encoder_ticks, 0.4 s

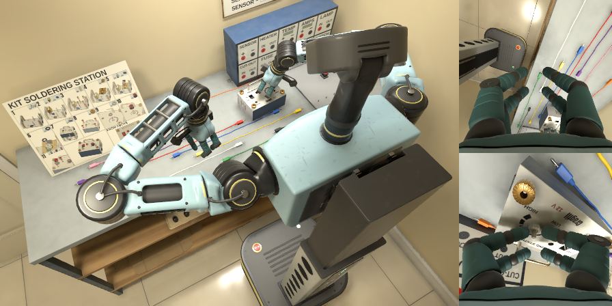R joints 88 41 -101 100 75 -61 -65, 538 -117 73, 30 16 -94, -62 78 -6, 14, tips 19 -15 109, 19 15 109, -19 15 109, -19 -15 109. L joints 141 77 -121 143 -69 93 84, 295 239 221, 0 0 -100, 94 34 0, 21, tips 18 18 131, 19 -19 131, -19 -19 131, -19 19 131. Torso joints 670. Base. Camera -211 353 963, 51 -20 -84, -43 -90 -5
3055,2515,893,3189,2896,1353,1310,14,19,-15,109,19,15,109,-19,15,109,-19,-15,109,3651,2929,672,3677,1267,3111,2998,21,18,18,131,19,-19,131,-19,-19,131,-19,19,131,670,0,0,2048

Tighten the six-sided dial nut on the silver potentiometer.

3072,2490,890,3114,3085,1325,601,6,19,-10,109,19,11,109,-19,10,109,-19,-10,109,3658,2926,678,3672,1279,3118,2997,21,19,18,131,19,-19,131,-19,-18,131,-19,19,131,664,0,0,2048
